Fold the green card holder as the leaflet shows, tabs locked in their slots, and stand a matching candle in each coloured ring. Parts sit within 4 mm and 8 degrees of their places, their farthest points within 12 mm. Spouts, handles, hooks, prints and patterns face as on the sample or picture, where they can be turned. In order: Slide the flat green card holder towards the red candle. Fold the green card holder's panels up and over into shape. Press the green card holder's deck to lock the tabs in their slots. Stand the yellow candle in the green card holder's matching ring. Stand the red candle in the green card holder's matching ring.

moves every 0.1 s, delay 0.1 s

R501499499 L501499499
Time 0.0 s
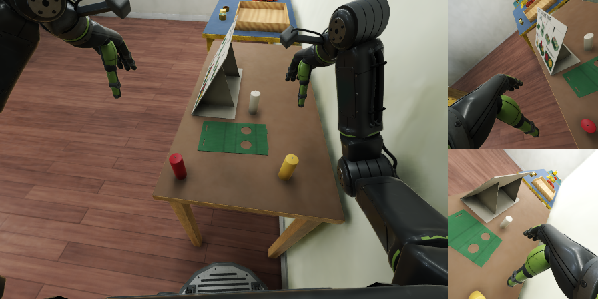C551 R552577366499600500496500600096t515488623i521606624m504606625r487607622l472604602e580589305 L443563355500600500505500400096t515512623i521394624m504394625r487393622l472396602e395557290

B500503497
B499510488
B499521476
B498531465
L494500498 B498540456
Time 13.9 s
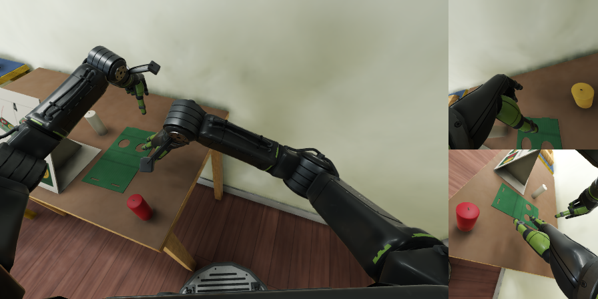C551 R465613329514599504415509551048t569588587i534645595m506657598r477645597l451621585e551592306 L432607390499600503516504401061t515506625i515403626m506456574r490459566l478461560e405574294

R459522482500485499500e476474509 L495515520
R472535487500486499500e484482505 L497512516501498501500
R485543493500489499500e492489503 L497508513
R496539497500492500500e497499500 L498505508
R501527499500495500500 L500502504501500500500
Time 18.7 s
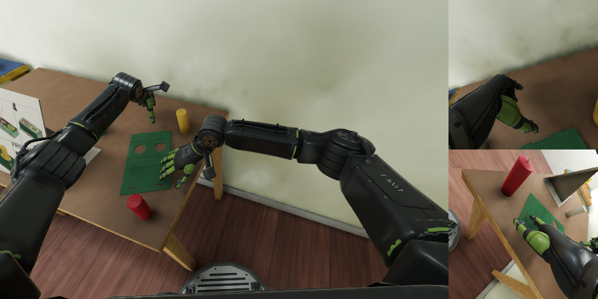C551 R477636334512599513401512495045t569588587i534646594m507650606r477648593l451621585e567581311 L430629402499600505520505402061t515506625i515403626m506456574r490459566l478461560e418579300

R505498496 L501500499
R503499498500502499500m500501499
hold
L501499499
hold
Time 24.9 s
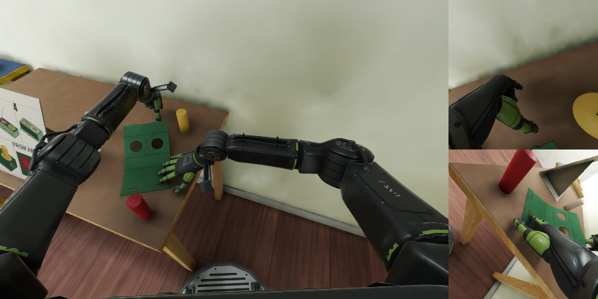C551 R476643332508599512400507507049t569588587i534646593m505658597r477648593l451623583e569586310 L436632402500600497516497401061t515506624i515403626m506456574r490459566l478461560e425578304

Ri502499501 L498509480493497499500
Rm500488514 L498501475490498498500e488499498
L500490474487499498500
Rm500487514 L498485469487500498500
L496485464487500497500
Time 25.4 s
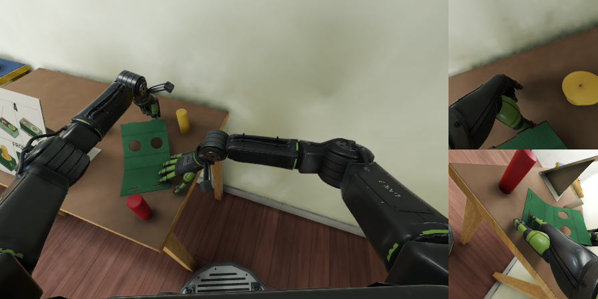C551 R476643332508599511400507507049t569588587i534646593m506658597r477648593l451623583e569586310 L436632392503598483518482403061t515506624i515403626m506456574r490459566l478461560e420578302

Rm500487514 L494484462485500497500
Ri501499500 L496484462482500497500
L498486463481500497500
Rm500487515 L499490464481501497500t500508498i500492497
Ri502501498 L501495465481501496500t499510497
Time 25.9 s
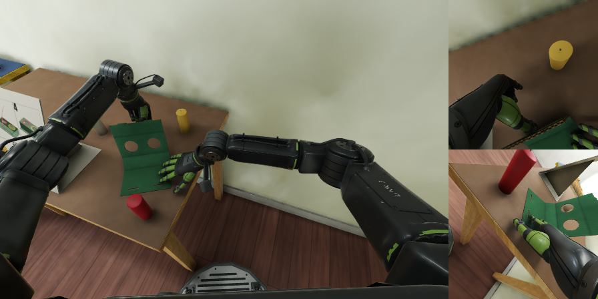C551 R476643332508599511400507507049t569588587i534645594m506657597r477648593l451623583e569586310 L434624369509587452517451414059t516504625i515403626m506456574r490459566l478461560e412576298

L503500464481500496500t499512497
Ri502501497 L505505462483500497500t499510497
L506508462485500498500t499507497
Ri501501496 L506505463e483507485
Ri501502495 L506500465501500500500t500501499e472502479
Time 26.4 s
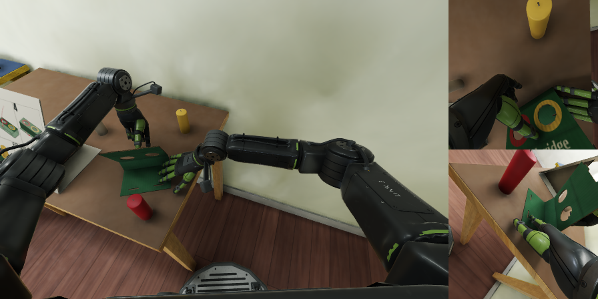C551 R476643332508599512400507507049t569588587i534645594m506657597r477648593l451623583e569586310 L436625349513568428513427433073t515516621i515399625m506456574r490459566l478461560e409579296

Ri502503494 L506497471510500502500t502499500e470503474
Ri502503493m501487514 L506496477515500503500t503497502e473503474
Ri502504493 L505497482517500503500t503496502
Ri501503493m501486514 L505500485518500503500t501494502
Ri499500500 L505502486518500503500t500494501
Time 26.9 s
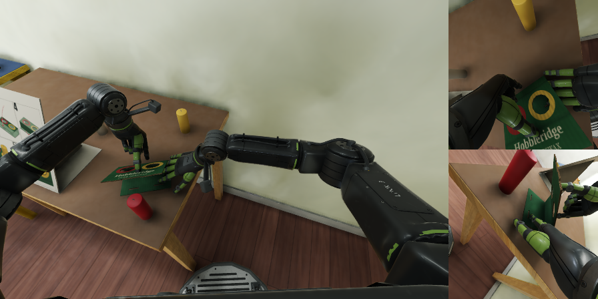C551 R476643333508599512400507507050t569588587i536648591m505658597r477648593l451623583e569586310 L439625337510583446516445418070t517512623i515399625m506456574r490459566l478461560e394581282

Ri498499502m502486515 L506503486518501503500
L506505485518500503500t500497501e487506475
Rm503485516 L506506485518500503500t501499500e489507475
Ri499498502m503485517 L505506488514500502500t501501499
Rm503483519 L504506490509500501500t502501499
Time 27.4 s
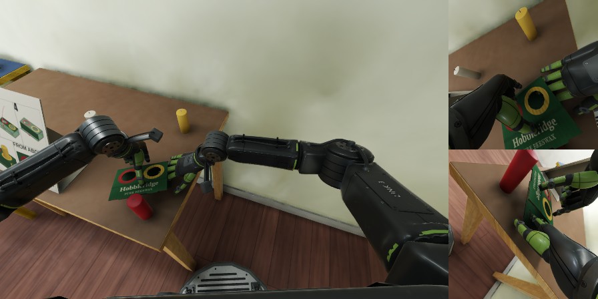C551 R476644333508599512400507507051t569588587i535648590m504659594r477648593l451623583e569586310 L441627331504597476518476405065t515507623i515399625m506456574r490459566l478461560e386583269

Ri499497504m503482520 L502505494505500501500
Ri499498502 L501503497503500501500
Rm503482519
Ri499498502m503481519
Rm503481520
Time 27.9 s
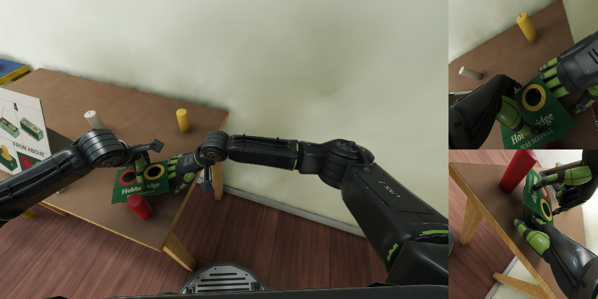C551 R476644333507599511400507507050t569588587i535647592m505659595r477648593l451623583e569586310 L442628329504598483518482403066t515508622i515399625m506456574r490459566l478461560e385583265

Ri498498502
Ri498498501m503480520
Ri498499500m503480520
Ri498500499m503479521
Ri498500499
Ri498501498 Lt502500500
Ri498501497
Ri498502497
Ri498502496
Ri498502496
Ri498502495m504478521
Ri499502495
Ri500502495
Ri500502495
Ri500502495m503477523
Ri501502495m502476523
Ri501500497m502476524
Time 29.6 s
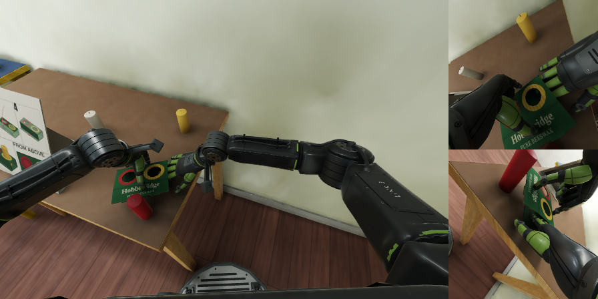C551 R476644333507599512400507507051t569588587i533649589m506659594r477648593l451623583e569586310 L442628329504598483518482403066t515508622i515399625m506456574r490459566l478461560e385583265

Ri501498502m502475524 Lt503500500
Ri500497505
Ri500497505m502475525
Rm502474525
Ri500497504
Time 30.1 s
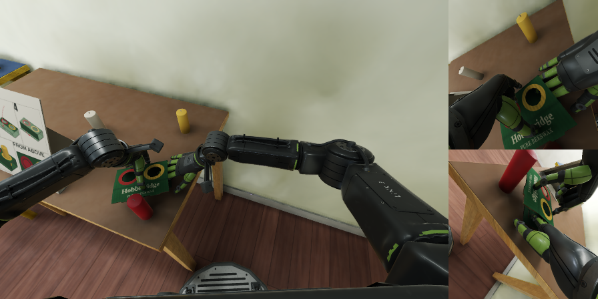C551 R476644333507599512400506507050t569588587i534647591m506659596r477648593l451623583e569586310 L442628329504598483518482403066t516508622i515399625m506456574r490459566l478461560e385583265

hold
Ri500498504
Rm501475524
hold
Rm501475523
Ri501498503
Rm501476522r501500500
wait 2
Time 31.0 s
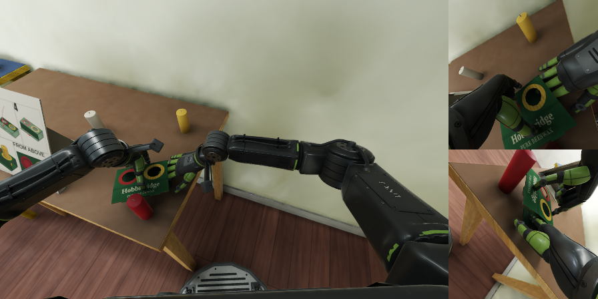C551 R476644333507599511400506507050t569588587i534647592m506658597r477648593l451623583e569586310 L442628329504598483518482403066t516508622i515398625m506456574r490459566l478461560e385583265

Rm501477522
hold
Ri501497504
hold
hold
Ri501496504
hold
Rm501478521
hold
hold
Rm500478521
hold
Ri500496505
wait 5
Ri500496506
hold
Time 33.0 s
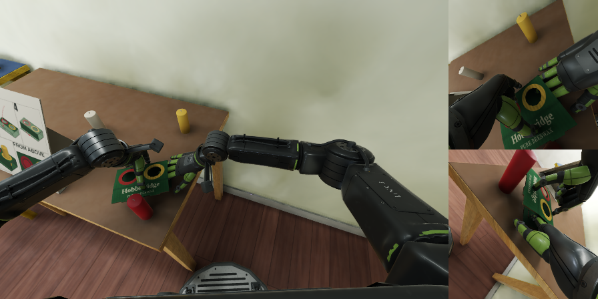C551 R476644333507599511400506507050t569588587i534646592m506658596r477648593l451623583e569586310 L442628329504598483518482403066t516508622i515398625m506456574r490459566l478461560e385583265

hold
hold
Rm500479521
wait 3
Ri501495505m500479520
hold
hold
Rm500479520
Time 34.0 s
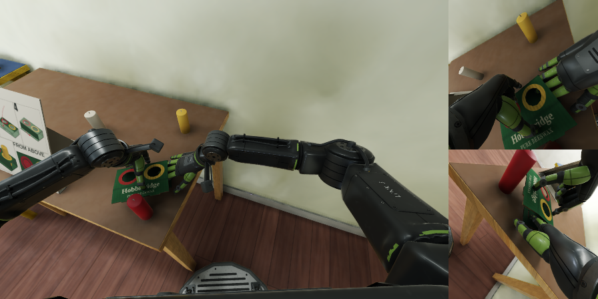C551 R476644333507599511400506507050t569588587i534646592m506658596r477648593l451623583e569586310 L442628329504598483518482403066t516508622i515398625m506456574r490459566l478461560e385583265

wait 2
Ri501495507m500479521
hold
Rm500478521
hold
Ri501494507m500478521
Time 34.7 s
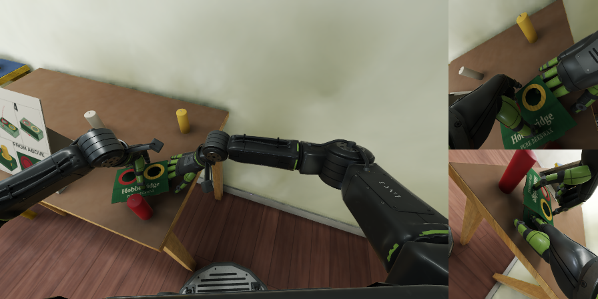C551 R476644333507599511400506507050t569588587i534647593m506658596r477648593l451623583e569586310 L442628329504598483518482403066t516508622i515398625m506456574r490459566l478461560e385583265

Rm500478522 L500501498498498500500
L499498497493494499500
Rm500478521 L500497497493493499500
L502498498496496500500i500497499
Ri500496505r499501499 L503501498500499501500
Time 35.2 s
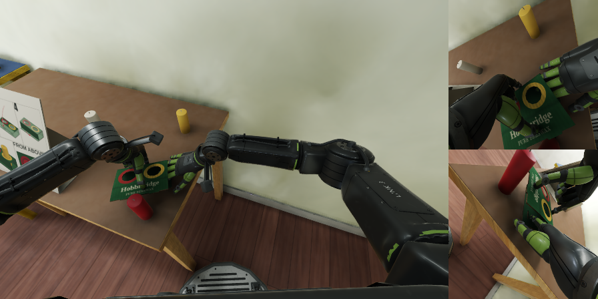C551 R476643333507599511400506507048t569588587i535645594m506657598r478647594l451623583e569586310 L442627328507597475524474406067t517508622i515396624m506456574r490459566l478461560e386583267

L504504498504500501500
Ri500496504r499501498 L503505497508500502500i500499500
Ri500496504r500501500 L502506497509500502500
Rm500480519 L502508497510500503500
Ri500497504 L501510497511500504500i500501501
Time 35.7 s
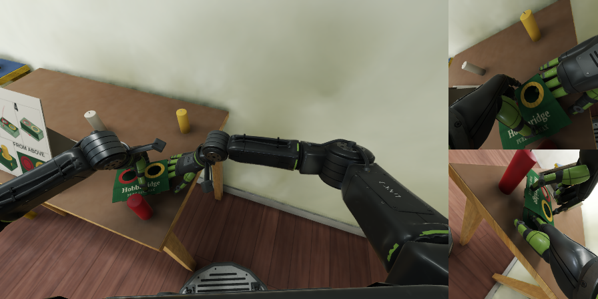C551 R476644333506599511400506507048t569588587i534645594m506657598r477648593l451623583e569586310 L442628328505598483525483405069t516509622i515393623m506456574r490459566l478461560e385584265

Rr500500501 L501511497512500503500
L501511498513500503500
Rm499478521 L500511499512500503500i501502501
L500510500510500503500i501502501
L499508501508500503500t499483504i500509503m500500499r500500499l501500499
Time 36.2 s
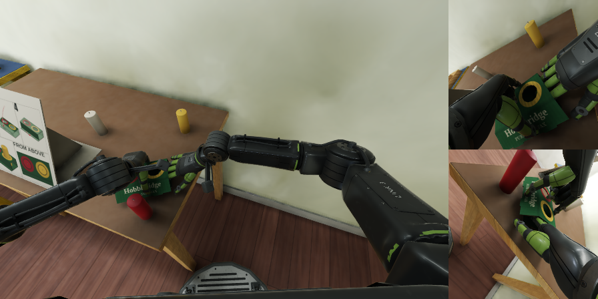C551 R476644333506599511400506507050t569588587i534647592m506658596r477648593l451623583e569586310 L442631328499600506525506403069t517509622i515393623m506456574r490459566l478461560e384587260

L499506503m500500498r500500498
Ri500495506 L499505504502499501500t498484503i500507502l501500498
R503505499m499478521 L498504504502499501500t499489501i501507502m500500498r500500498
L498504504
L498504504
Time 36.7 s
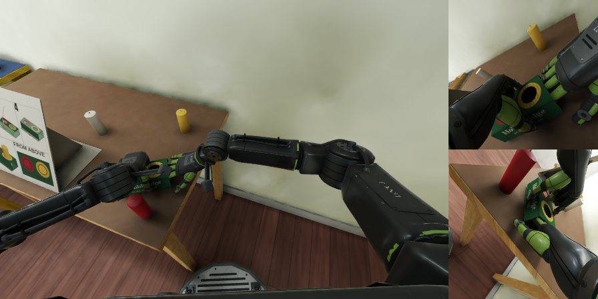C551 R476644333506599511400506507049t569588587i535645594m506657597r477648594l451623583e569586310 L442632330497599513526513404059t515502624i515399625m506456572r490460564l479461558e384588259

L498504504501500501500t500490501i500504501m500500499
L498504504t500488501i500504501r500500499l500499499
Ri499497504 L498504505t501487501m500500499
L498503506501500501500t501486501i500504501m500500498r500499498l500500499
Lt501485501i500505501l500500499
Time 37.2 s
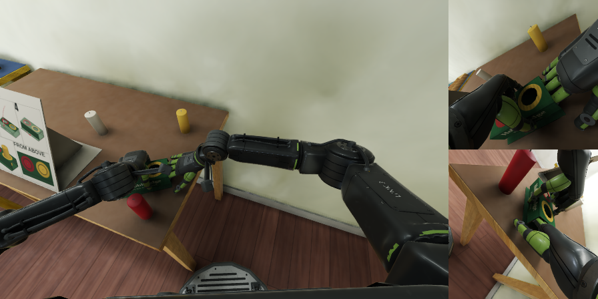C551 R476643333507599511400506507049t569588587i534646594m506657597r477648594l451623583e569586310 L442632332497599514525514404055t515500624i515404627m506456570r490460563l479460557e385588259

Ri500497504 L498502504t501483501m500500498r500499498l500500498
Lt501482501i500505501m500500498
Rm498478520 Lt501481501i500506501r500500498
Lt501481500i500507501m500500498l500499499
Ri501497503 Lt501480500i500509501m500500498r500499498l500499498
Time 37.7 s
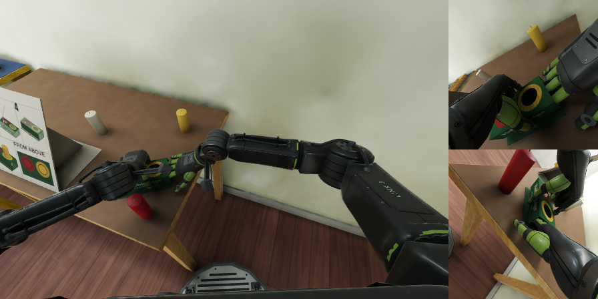C551 R476643333507599510400506507049t569588587i533646594m507657597r477648594l451623583e569586310 L442632332497599514525514404053t515499625i515406627m506456568r490459560l479460555e385589259

Lt502479500i500509501m500499498r500499498
R505502499m497479520 L498501502t502481500m500499498r500499498l500499498
R507497500i503498503 L498500502t502486501i500503501m500499498r499499498
R512494506501495493500m496479520 Lt502491501i500499500m500500498r499499498l500499498
R519493511501490494500i504499501 L498501502t501496500i499497499m500500498
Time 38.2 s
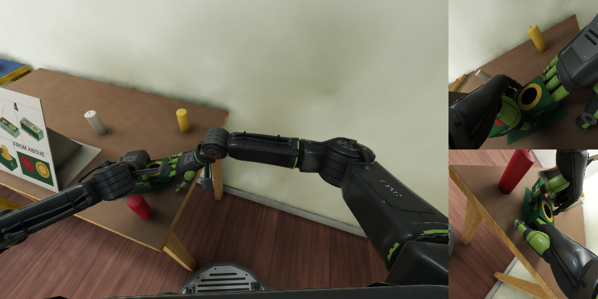C551 R477642333508599511400508506047t569588587i532645595m507654601r477648594l451623583e569585310 L442632332497599514525514404051t516496625i515405627m506455564r490457557l478458552e385588259

R529492509500492495500m497485514 Lt500496500i499501500m500500499
R537491503i502500499m499490509 L499502502t499490500i499508501l501500500
R532482497500499496500i501501498m501498502 Lt500486501i499509502
R519471493500499496500i499502497m502503497 Lt500482500i500511502
R504466491500500496500m503514487
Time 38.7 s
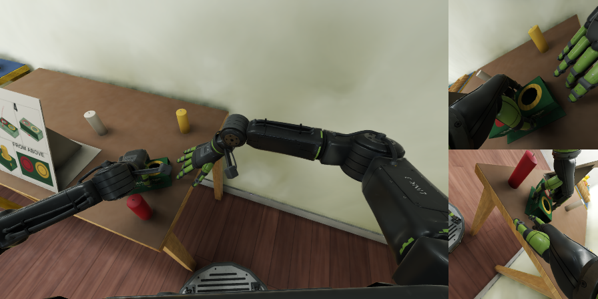C551 R491634336512598512401513497040t569588587i536644595m503641615r477648594l451623583e579580310 L441633333496599515525515404051t516496625i514405627m506455563r490457556l478458551e385589259

R493468488m502515485e494480509 L499501500t501486500
R482478487500500497500i499501500m501511487e483485510 Lt500490500i500508502
R475491486500500497500 Lt500492500i500507501
R480499490 Lt500493500i500506501
R491501495 Lt500493500i500505501
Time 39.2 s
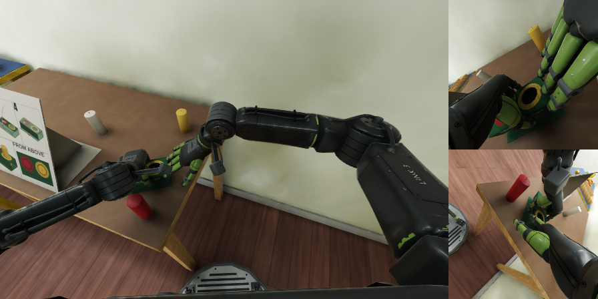C551 R484623329517598512402518497048t569588587i534646593m505654601r477648594l451623583e574572314 L442632333496599515525515404049t517494625i515404626m506455563r490457556l478458551e385588259

Li500504501
R501500499 Lt499492500i500503501
R501500500 Lt499493500i500504501
hold
hold
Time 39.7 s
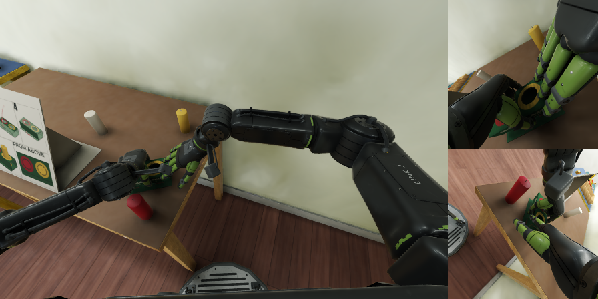C551 R483624329517598512402518497047t569588587i534646593m505654602r477648594l451623583e572573315 L442633332496599515525515404050t516494624i514404626m506455563r490457556l478458551e385589259

hold
R501499500 L499502501i500504501
R501499501 L499503502
R501499501500501500500 L499503503501500501500
R500499501 L499504504
R500499502 L499504504501500501500
L499503504
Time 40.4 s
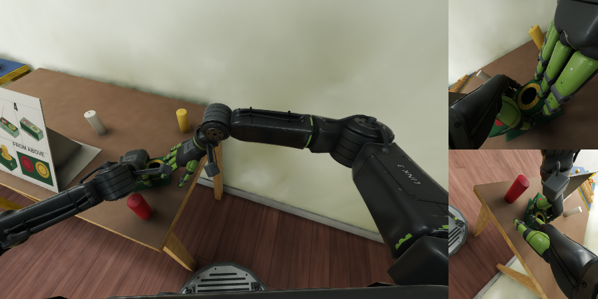C551 R482624330517598512402518498047t569588587i534646593m505654602r477648594l451623583e572573315 L441633334496599516525517405050t516494624i514403626m506455563r490457556l478458551e385589259

R501499501500501500500
hold
R501499499500500500500 L500502501
R501499499
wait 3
R513498510500503501500 L500502500
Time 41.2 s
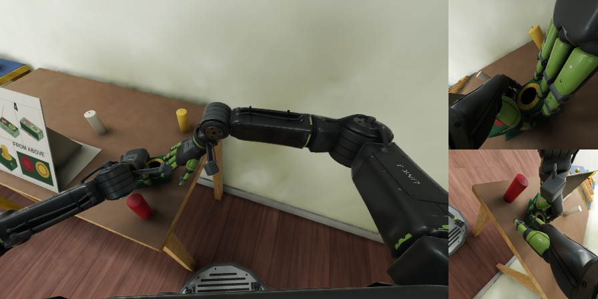C551 R482624330518598512402518498047t569588587i534646593m505654602r477648594l451623583e571573315 L441634335496598517525518405050t515494624i514403626m506455563r490457556l478458551e385589259

R525499520500507502500
R525508522500510503500
R516518518500511502500
R504527512501511502500
R494531506501510502500
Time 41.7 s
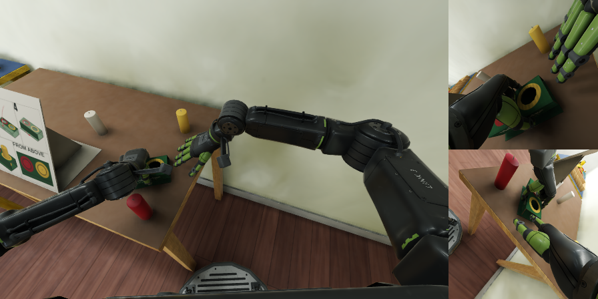C551 R490627338516598510402515509047t569588587i534646593m505654602r477648594l451623583e579575312 L441634335495598517525518405050t515494624i514403626m506455563r490457556l478458551e385589259

R485523501501506501500
R478512498
R475505495
R477503494
R486505496e487501501
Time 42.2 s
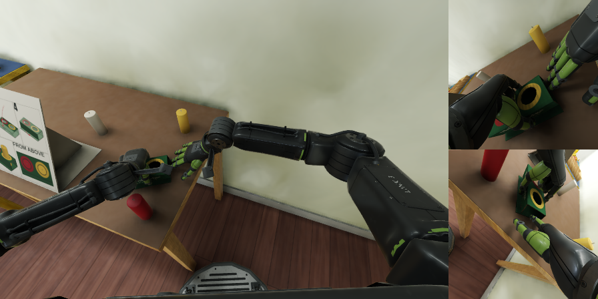C551 R482639340515598508403513521047t569588587i534646593m505654602r477648594l451623583e571582312 L441634335496598517525518405050t515494624i514403626m506455563r490457556l478458551e385589259

R496509498
R503511499m500504495
R505514499m501504494
R504512500
R502508500 Lt502494500i501505501
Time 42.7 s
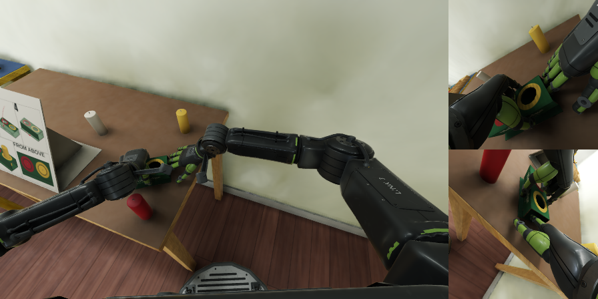C551 R478643340513599510403510521050t569588587i534647592m505658596r477648594l451623583e568584311 L440634335495598517525518405050t515494624i514403626m506455563r490457556l478458551e385589259

hold
R501506499
Ri500498503 Li500502501
Rm501499501
Rm501498501
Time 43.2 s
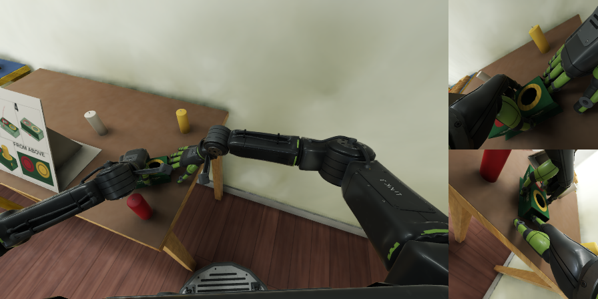C551 R479643340511599510403508521050t569588587i535647591m505659595r477648594l451623583e569585311 L440634335495598517525518405051t516496624i514404626m506455563r490457556l478458551e385589259

Ri499497503m501498501 L500501503500500500500i501505501
Rm501499500 L499500504t501495500i501503501
Ri499497503m501499499 L499500506t500496500i501502500m500500501l500501501
Rm502500499 L499501507t500497500i501501500r500501501
Ri500497504m502500498 L499501507501500501500t500498500i500501500
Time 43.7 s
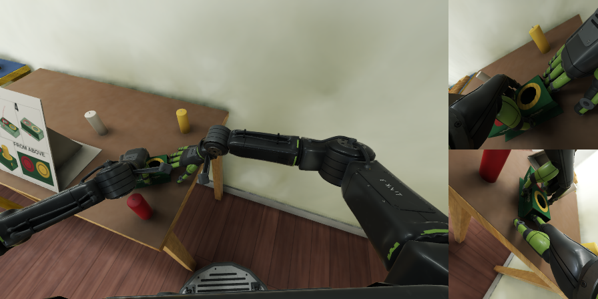C551 R478643340511599510403508521050t569588587i534646592m505658596r477648594l451623583e569585311 L440634336496598517525518405051t516495624i514402626m506455563r490457556l478458551e385589260

Rm502501497 L499502506502500501500t501498501i500499500m500500499r500500499l500499499
Rm502501497 L499503505t501498501m500500499r500499499l500499499
Rm502501496
Ri500497505m502501496 Lt501496500
Rm502501496
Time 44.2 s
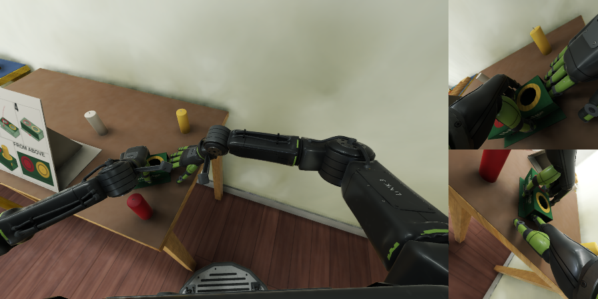C551 R478643340511599510403508521050t569588587i534647592m505659595r477648594l451623583e569585311 L440634338495598519525520405056t515500624i514402626m506455563r490457556l478458551e386590260

Rm502501496 Lt501494500
Ri499495506m502501496
Ri499495506m502501496 Lt502493500
Rm502501496 Lt502493501
Ri500495507m502501496 Lt502493501
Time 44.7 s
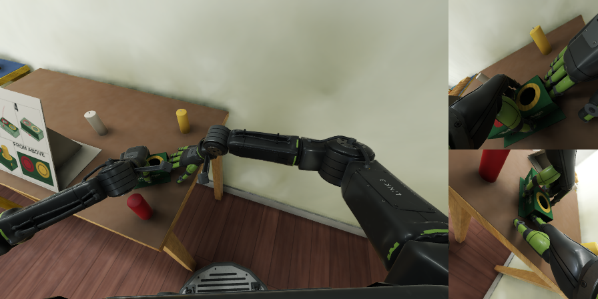C551 R478643340511599509403509521051t569588587i534647591m506660593r477648594l451623583e569585311 L440634338495598519525520405056t515498624i514400625m506455563r490457556l478458551e386590260

Rm502501496 Lt502493501
Rm502501496 L500501501i500502501
Ri499494508m502501496 Lt502495501i500501500
Rm501501496 L500502501i501500500
Rm501502496 Lt503496501
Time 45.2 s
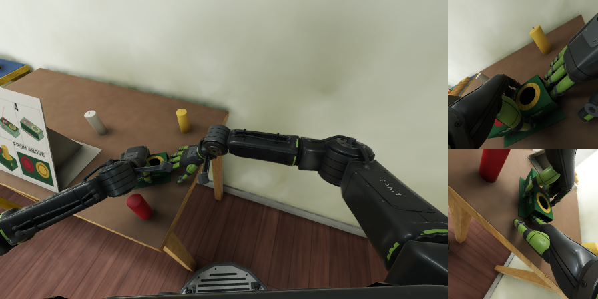C551 R478643340511599509403509521051t569588587i534647592m506660593r477648594l451623583e569585311 L440635338495598519525520405054t515497624i514400625m506455563r490457556l478458551e386590260

Ri500494507m501502495 L500501501
Rm501502495 Lt503497500
Rm501502495 Lt502497500i499500500
Ri500493508m501501496
Rm500501496
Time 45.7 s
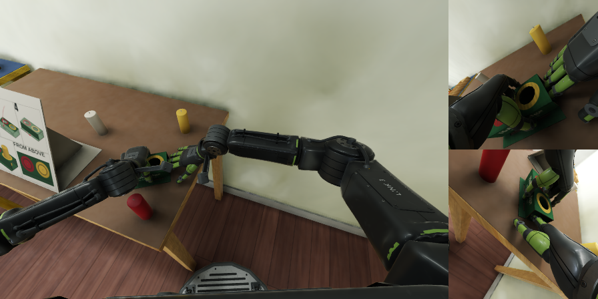C551 R478643340511599509403509521051t569588587i534647592m506661592r477648594l451623583e568584311 L440635339495598519525520405056t516498624i515399625m506455563r490457556l478458551e386590260

Rm500501496
Ri500493509m500501496 L500500500t501497501i500502501
Rm500501496
Rm500501496
Ri500492509m500501496
Rm500502495 Lt500495500i500502501
Ri500492509m500502495
Rm500502495
Rm500501496
Rm500501496
Rm500501496
Rm499502496
Ri501492510 Lt499496500
Lt499495500
Lt499498500i500499500
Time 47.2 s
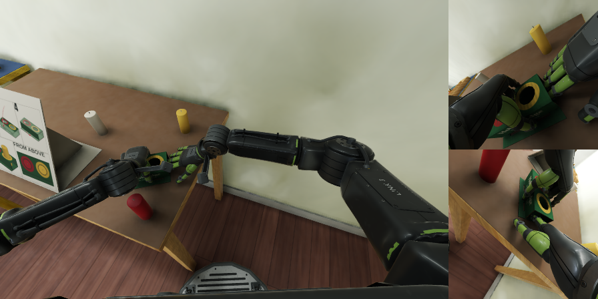C551 R478643340511599509403509521051t569588587i534647592m506661592r477648594l451623583e568584311 L440635339495598519525520405056t516498624i514399625m506455563r490457556l478458551e386590260

Rm500500499 L501500498
Rm500498503 L501500498501500500500
Lt499498501
Rm500498502
Ri501493507m501498502
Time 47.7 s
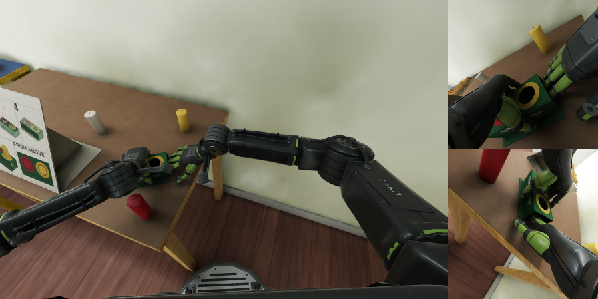C551 R478643340510599509403508521049t569588587i534645594m505659595r477648594l451623583e569584311 L440635338495598520525521405059t516500624i514397624m506455563r490457556l478458551e386590259

hold
Ri501494506m501498502 Lt500498500
Ri501495504m501498502
Ri501496503m501498501
Ri501497501m501498501 Li500502500
Ri501499500
